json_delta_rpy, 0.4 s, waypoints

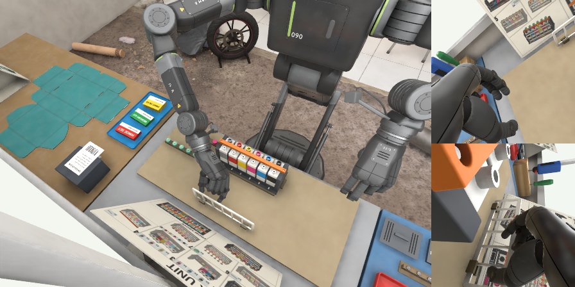R 579 -59 68, 64 8 -77, 1 99 10, 32, tips 15 14 124, 15 79 125, 6 43 75, -10 40 66, -21 39 60. L 421 258 203, 0 0 -100, -100 1 0, 40, tips 15 -19 124, 24 -74 125, 6 -74 125, -10 -41 66, -22 -39 59. Base. Camera 787 156 772, -44 -35 -83, -53 84 -8

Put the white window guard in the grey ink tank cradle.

{"right": {"position": {"x": 0.6, "y": -1.3, "z": -0.3}, "rotation": {"roll": -0.2, "pitch": 0.0, "yaw": -0.2}, "thumb": {"thumb_x": -0.2, "thumb_y": 0.2, "thumb_z": 0.3}, "index": {"index_x": 0.4, "index_y": 0.3, "index_z": -0.1}, "middle": {"middle_x": 0.0, "middle_y": -0.1, "middle_z": 0.0}, "ring": {"ring_x": -0.3, "ring_y": 0.0, "ring_z": 0.5}, "little": {"little_x": 0.6, "little_y": -0.4, "little_z": 0.1}}, "left": {"position": {"x": -0.1, "y": -0.6, "z": 0.1}, "rotation": {"roll": 0.2, "pitch": -0.3, "yaw": -0.5}, "thumb": {"thumb_x": 0.1, "thumb_y": -0.1, "thumb_z": -0.4}, "index": {"index_x": 0.0, "index_y": -0.1, "index_z": 0.0}, "middle": {"middle_x": 0.0, "middle_y": -0.1, "middle_z": 0.0}, "ring": {"ring_x": 0.0, "ring_y": 0.0, "ring_z": -0.7}, "little": {"little_x": 0.3, "little_y": -0.3, "little_z": 0.3}}, "base": {"forward": 0.0, "left": -0.2, "turn_left": 0.0}}
